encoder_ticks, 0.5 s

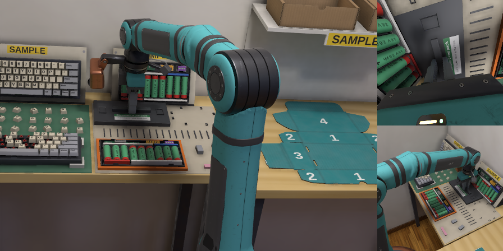R joints 5 2 107 0 71 -74, 666 -49 29, 0 0 -100, -94 35 0, 15. Camera -722 669 917, 72 -47 -51, -49 -86 12
2101,2073,3262,2050,2852,1205,15

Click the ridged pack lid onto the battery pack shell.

2089,2015,3288,2051,2885,1215,0
